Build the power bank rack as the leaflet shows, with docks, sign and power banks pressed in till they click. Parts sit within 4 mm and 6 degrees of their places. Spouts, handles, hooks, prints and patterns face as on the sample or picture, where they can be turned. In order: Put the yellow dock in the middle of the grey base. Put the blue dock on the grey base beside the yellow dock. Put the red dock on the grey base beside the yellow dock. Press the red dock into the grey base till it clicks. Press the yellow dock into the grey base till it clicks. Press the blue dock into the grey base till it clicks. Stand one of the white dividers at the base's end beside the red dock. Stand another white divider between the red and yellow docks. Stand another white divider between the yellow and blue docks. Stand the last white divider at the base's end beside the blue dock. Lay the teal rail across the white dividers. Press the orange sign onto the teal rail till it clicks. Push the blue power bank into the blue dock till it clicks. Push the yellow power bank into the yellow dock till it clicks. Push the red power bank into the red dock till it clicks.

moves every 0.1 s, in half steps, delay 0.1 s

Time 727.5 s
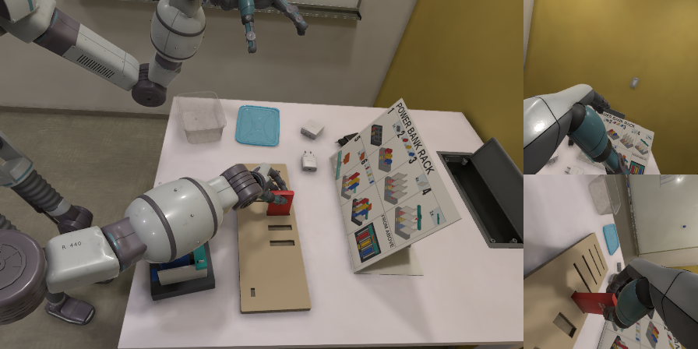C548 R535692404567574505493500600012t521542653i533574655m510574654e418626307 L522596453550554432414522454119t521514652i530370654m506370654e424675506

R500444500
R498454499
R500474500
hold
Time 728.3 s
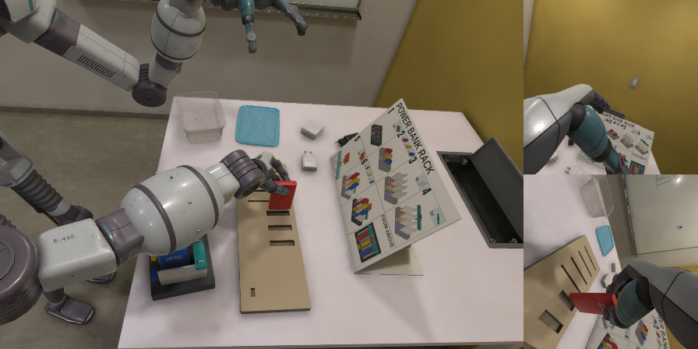C548 R535682404567574505493500600012t521542653i533574655m510574654e419621305 L522596453550554432414522454119t521514652i530370654m506370654e424675506

hold
R499498502
hold
hold
hold
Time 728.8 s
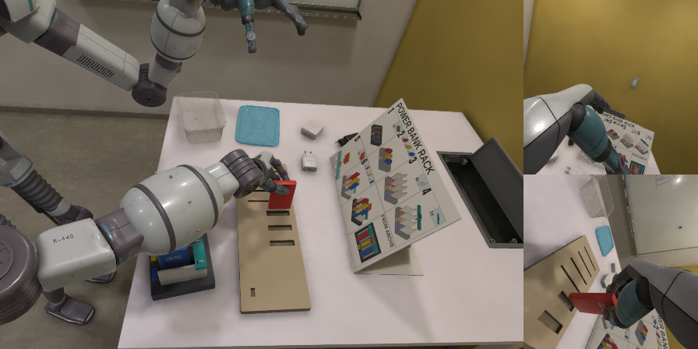C548 R535682404567574505493500600012t521542653i533574655m510574654e419620305 L522596453550554432414522454119t521514652i530370654m506370654e424675506

R483488496
R464474490498498499500
R442458482498496496500e470468448
R426450476498494496500e461462438
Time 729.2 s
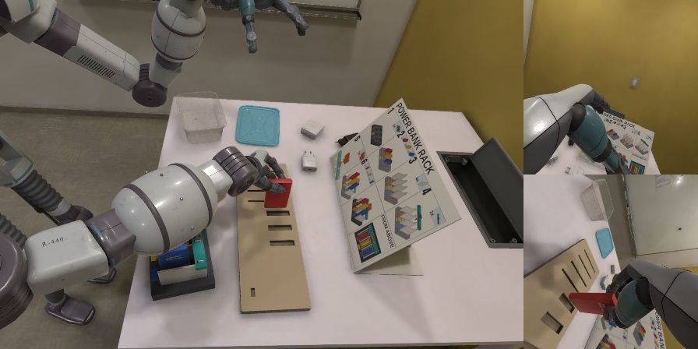C548 R528677402568573505492501600012t521542653i533574655m510574654e415617298 L522596453550554432414522454119t521514652i530370654m506370654e424675506

R416446473498494496500e455464433
R413448473498494499500e451468434
R410452473498494499500e447470436
R408450472497492497500
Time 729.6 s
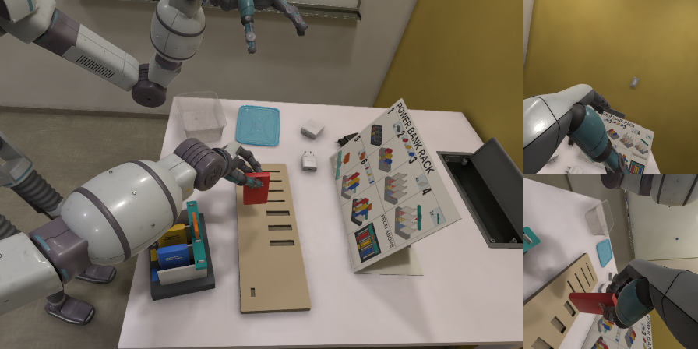C548 R510665396570571506488502599012t521542653i533574655m510574654e405609284 L522596453550554432414522454119t521514652i530370654m506370654e424675506

R406456472497492497500
R404458471497492497500
R403468469498494496500e430480446
R401478468500494497500e426482448
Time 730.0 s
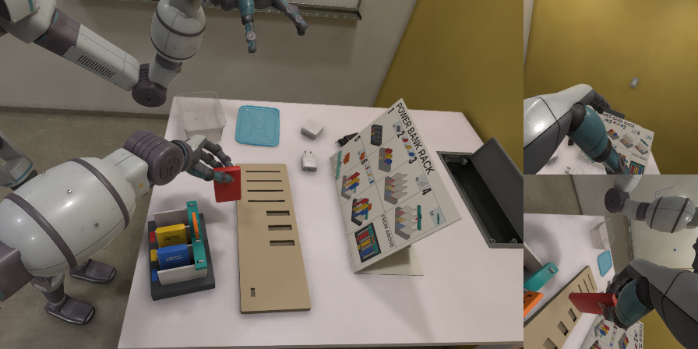C548 R490657391572569508484505599012t521542653i533574655m510574654e391605272 L522596453550554432414522454119t521514652i530370654m506370654e424675506

R399492467498492499500e422490449
R398508468497492497500e420498452
R401524471498492496500e417504458
R407538471498494496500e417508461
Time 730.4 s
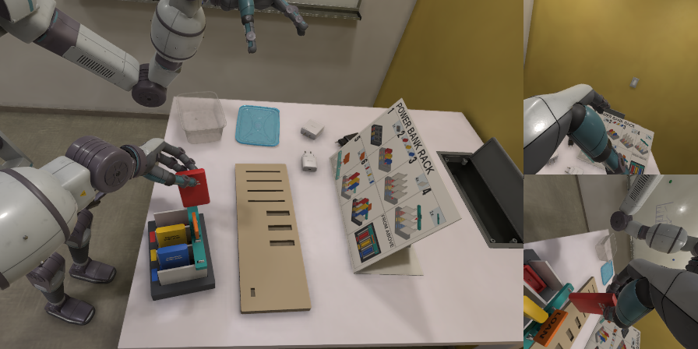C548 R468657384573567511479507597012t521542653i533574655m510574654e373604262 L522596453550554432414522454119t521514652i530370654m506370654e423675506

R423552476498494499500
R443566483500496500500
R471570491500498500500
R493570496
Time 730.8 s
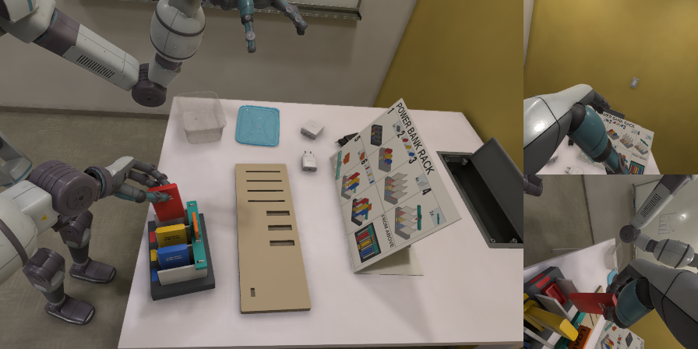C548 R456670380574566513476508597012t521542653i533574655m510574654e362609258 L522596453550554432414522454119t521514652i530370654m506370654e424675506

R502558501
R502544501
R497524500
hold
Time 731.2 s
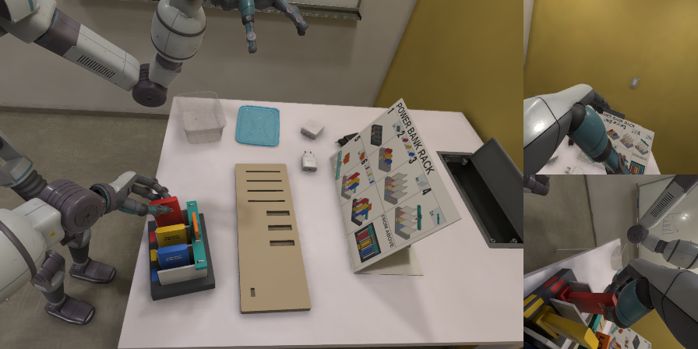C548 R456680381574566513476508597012t521542653i533574655m510574654e363614259 L522596453550554432414522454119t521514652i530370654m506370654e424675506

Rt503520493
hold
hold
hold
R503498500
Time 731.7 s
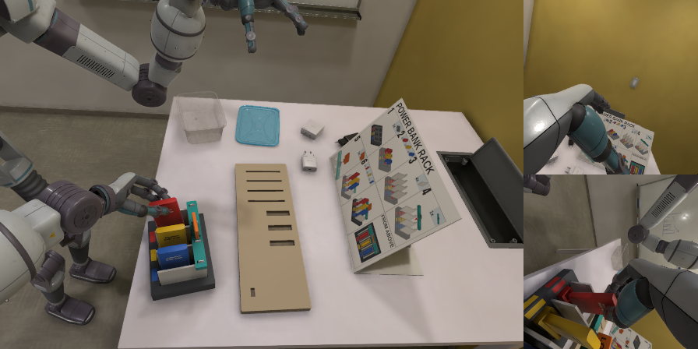C548 R456680381574566513476508597012t522542653i533574655m510574654e362614259 L522596453550554432414522454119t521514652i530370654m506370654e424675506

hold
hold
hold
R501504498500498500500
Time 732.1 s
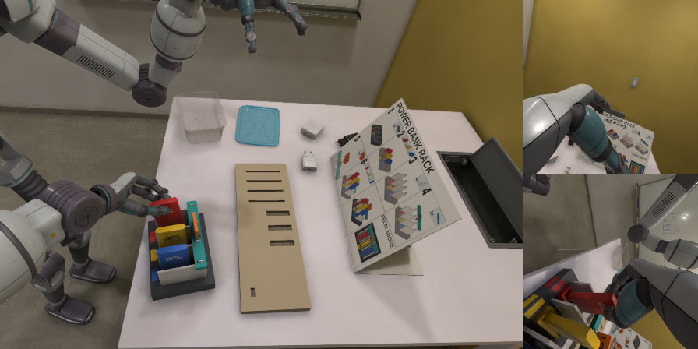C548 R456679381574566513476508597012t522542653i533574655m510574654e363613259 L522596453550554432414522454119t521514652i530370654m506370654e424675506

R501508498
R501508498
R500508500
R499506504
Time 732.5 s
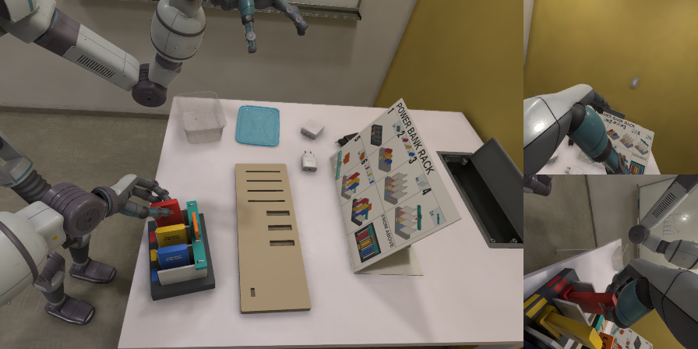C548 R456681380574566514475508597012t522542653i533574655m510574654e363614259 L522596453550554432414522454119t521514652i530370654m506370654e424675506

R499504507
R498502506
R496500505
R496500499503500500500
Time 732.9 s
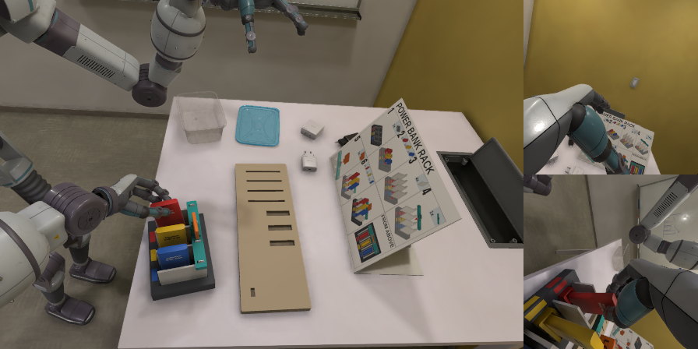C548 R456682381574566514475508597012t522542653i533574655m510574654e363615260 L522596453550554432414522454119t521514652i530370654m506370654e424675506

R495500490506500500500
R496500486507500501500
R499500486509500502500
hold
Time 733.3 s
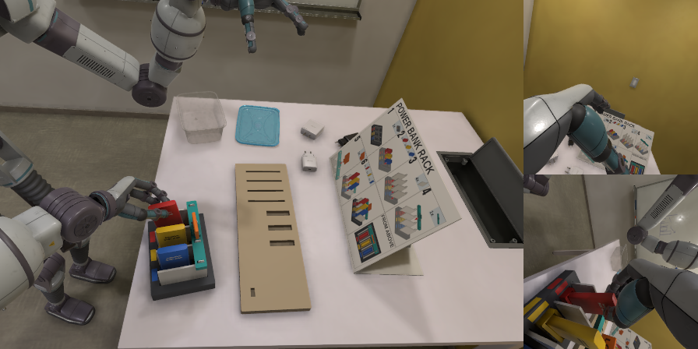C548 R455682379573566517475503597012t522542653i533574655m510574654e361613258 L522596453550554432414522454119t521514652i530370654m506370654e424675506

R500502497
hold
hold
R507504498501498508500
R514504496503498515500e527476505
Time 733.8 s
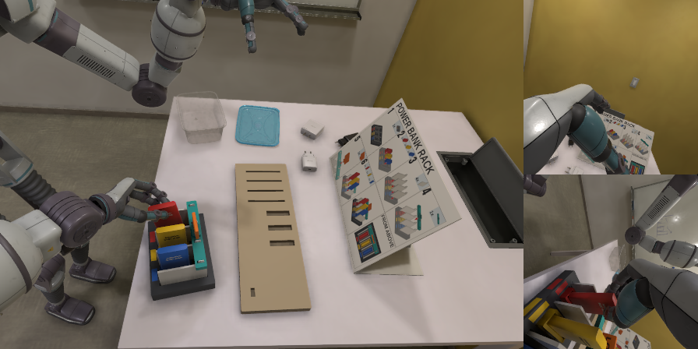C548 R455682379573566518475502597012t521542653i533574655m510574654e361612258 L522596453550554432414522454119t521514652i530370654m506370654e424675506

R518506497501500517500e532478509
R517508501497500516500
R512514502497500510500
R504520501
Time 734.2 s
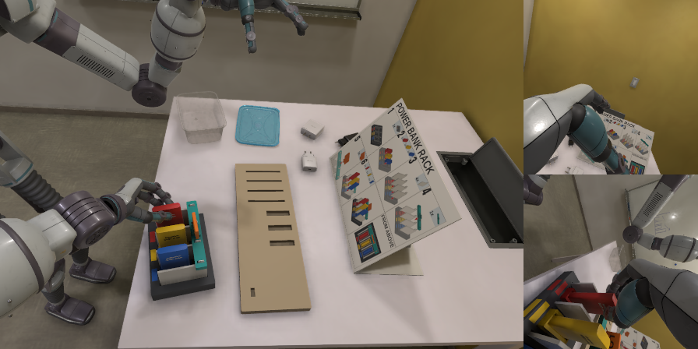C548 R458683379565574518474499597012t522542653i533574655m510574654e367609260 L522596453550554433414522453119t521514652i530370654m506370654e423675506

R503512500
hold
hold
hold
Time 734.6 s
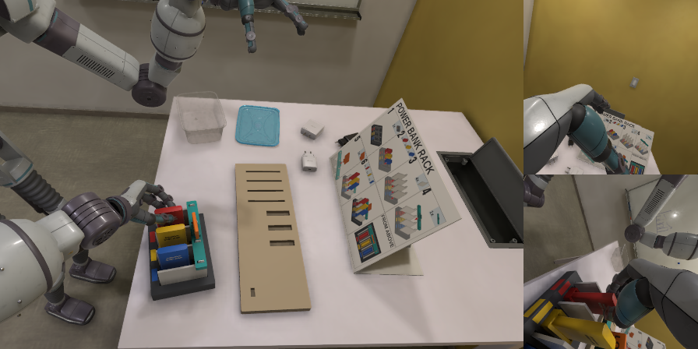C548 R458685379565574518475499597012t522542653i533574655m510574654e367610260 L522596453550554432414522454119t521514652i530370654m506370654e424675506

R503514500
R503526500
R503534500
R504542498t503521493i499489496m499491496
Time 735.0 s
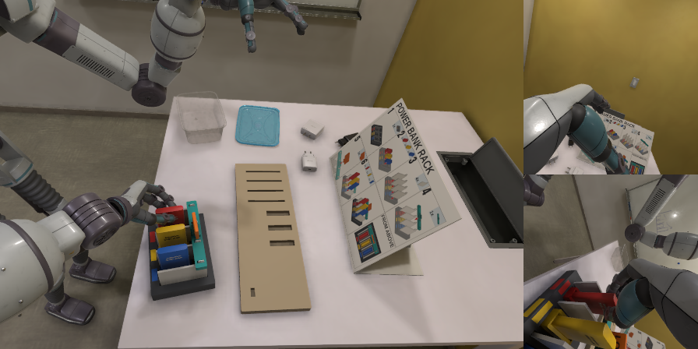C548 R459686379565574518475499597011t520542653i533573654m509574653e368611261 L521596453550554432414522454119t521514652i530370654m506370654e423675506

R506542500t504523492i499488496m499490496
Rt505525492
Ri498488496
hold
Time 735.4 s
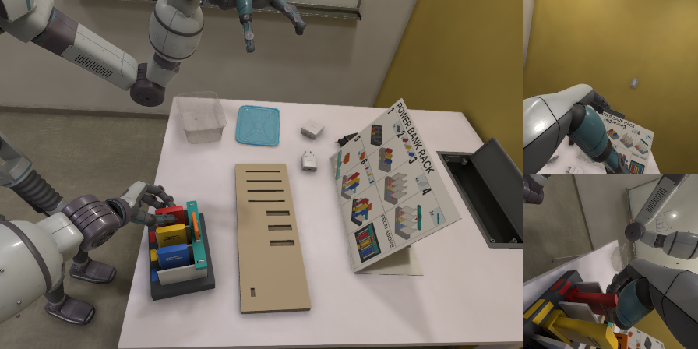C548 R458687379566573518475498597011t519542652i533572654m509573653e367611261 L521596453550554432414522454119t521514652i530370654m506370654e423675506

R505536497t504519494i499491497m500492497
R503520497t502507498i500497499m500497499
R503506497t500499500i501500500m500501500
R503502497i501500500
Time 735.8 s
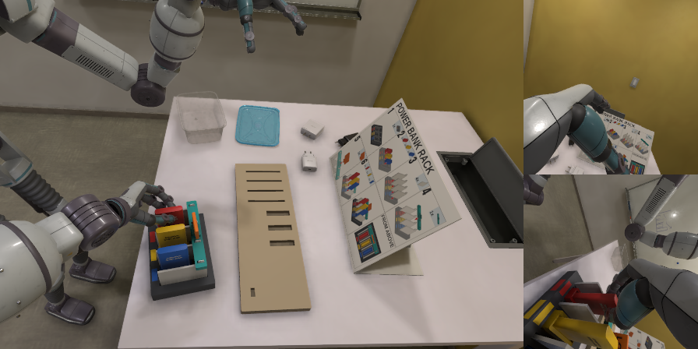C548 R458686379565574518475498597013t519541652i533573654m509574653e367611260 L522596453550554432414522453119t521514652i530370654m506370654e423675506

Rt500499500i500501500
Rm500501500
R500502500t500497500i500502500m500502500
R500484500t500496500i500503500m500503500e501484498
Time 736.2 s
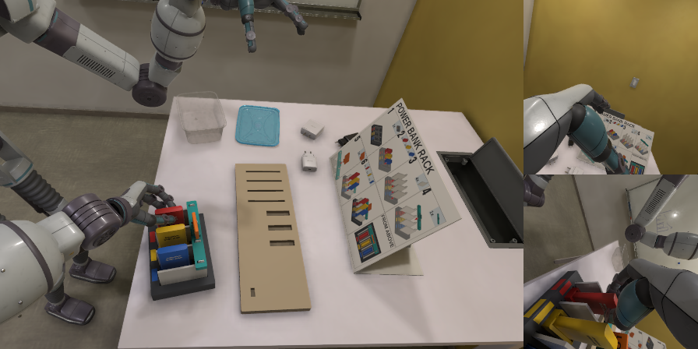C548 R458686379565574518475499597017t519539652i533576654m509576653e367611260 L522596453550554432414522454119t521514652i530370654m506370654e424675506

R502460501501500498500t500498500m500503500
R503430508i500503500
R503418521501500498500t502499500
R511420546t502499501i501502500m500501501
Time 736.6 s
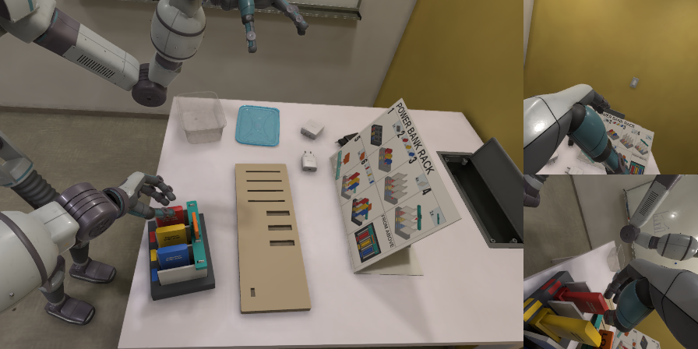C548 R459673381566573518475498597022t519537652i533579654m509579653e367606260 L522596453550554432414522454119t521514652i530370654m506370654e424675506

R521432571m500501501e563478525
R526444580t501499501m500501501e576482534
R524452573m500501500e568486532
R516464555i500501500m500501500e550492527
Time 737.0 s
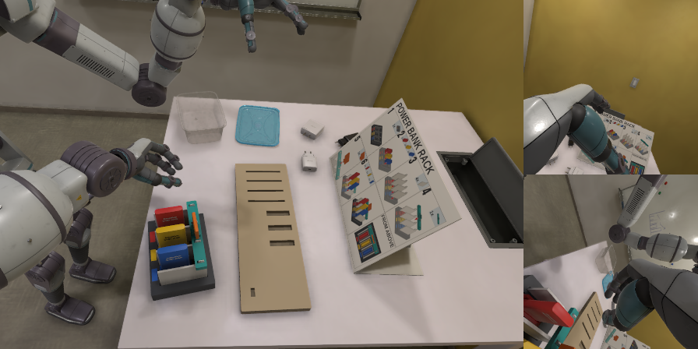C548 R464660396566573518475498597025t521535653i534580654m509580654e381602266 L522596453550554433414522453119t521514652i530370654m506370654e424675506

R510472535
R504486517501500498500
R500498506
hold
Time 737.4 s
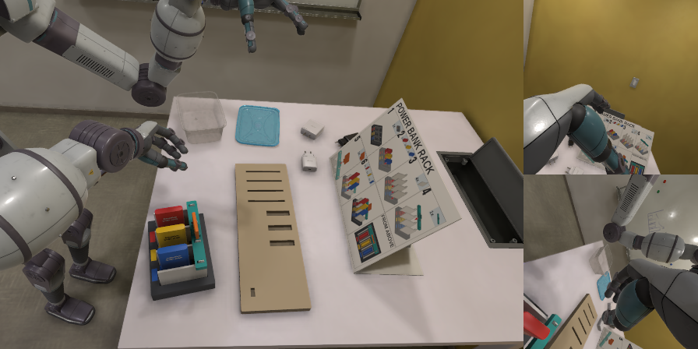C548 R465656401566573518475498597026t521535654i534581654m509581654e386601269 L522596453550554432414522454119t521514652i530370654m506370654e423675506

hold
hold
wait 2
R497502500
hold
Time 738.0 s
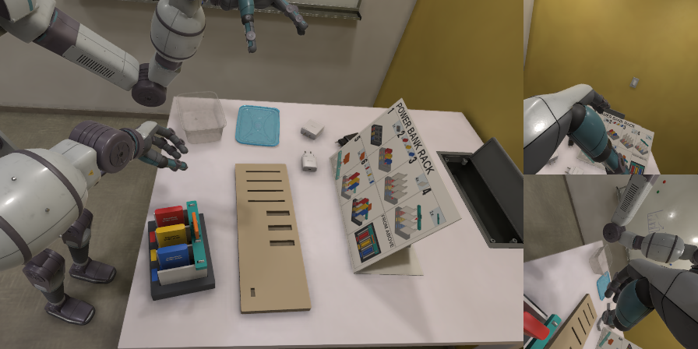C548 R465657401566573519475498597026t521535654i534581654m509581654e386601269 L522596453550554432414522454119t521514652i530370654m506370654e423675506

R500502500
hold
hold
hold
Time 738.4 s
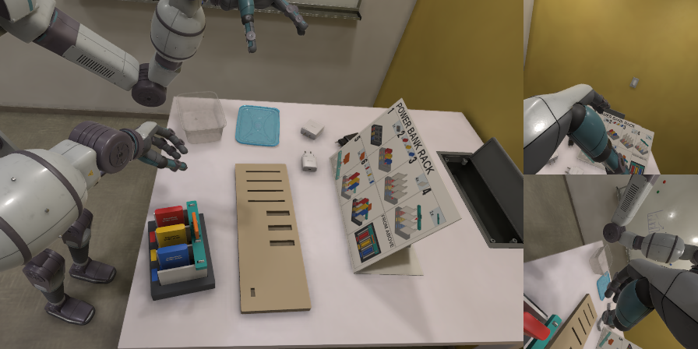C548 R465657401566573519475498597026t521535654i534581654m509581654e386601269 L522596453550554432414522454119t521514652i530370654m506370654e423675506

hold
hold
hold
hold
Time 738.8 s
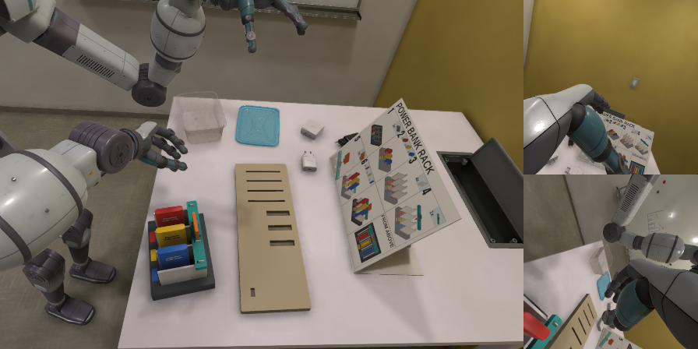C548 R465657401566573519475498597026t521535654i534581654m509581654e386601269 L522596453550554432414522454119t521514652i530370654m506370654e423675506

done
